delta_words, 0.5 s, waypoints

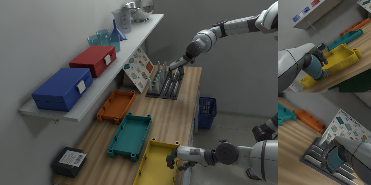R 170 777 1277, 0 100 0, -95 0 30, 14, tips 21 41 153, 33 75 155, 9 75 154. L 76 823 609, -42 90 12, 86 44 -25, 20, tips 21 -38 153, 34 -77 155, 9 -78 154. Base. Camera 883, -6 55 83, 99 12 0

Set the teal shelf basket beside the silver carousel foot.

R right 0 open 1t500500500i501500500m500500500 L left 40 up 36 away 66 tipnear 2 tipright 9 open 1t500500500i500500500m500500500 B500500500
